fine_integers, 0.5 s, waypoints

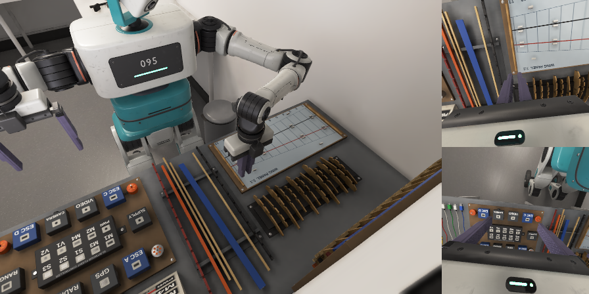R 270 -316 1052, 0 0 -100, 0 100 0, 128. L 459 154 903, -1 1 -100, -5 100 1, 13. Base. Camera 799 -117 1535, -56 30 -77, 47 88 1
26968,-31567,105150,5,31416,-13,12800,45895,15352,90271,727,-31352,-100,1326,0,0,0

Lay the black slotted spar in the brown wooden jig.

26996,-31556,105143,5,31418,6,12800,47047,9195,85279,722,-31401,17,1326,8,1,-1
